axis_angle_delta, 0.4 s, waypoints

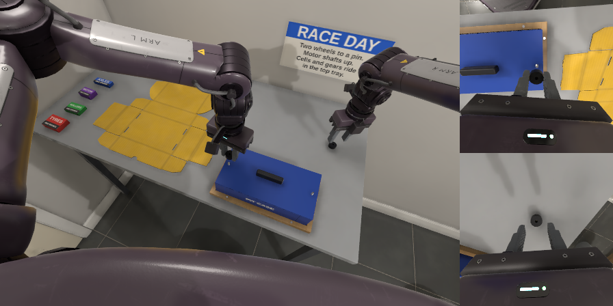R 603 -308 56, 0 0 -100, 25 -97 0, 41. L 451 48 125, 0 0 -100, 41 91 0, 25. Base. Head 7 57. Camera 127 7 637, 54 7 -84, 12 -99 0

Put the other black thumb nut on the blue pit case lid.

right position: 0.1 0.0 -2.1
left position: -0.3 0.3 -2.1; gripper: 0.1
base: 0.0 0.0 0.0
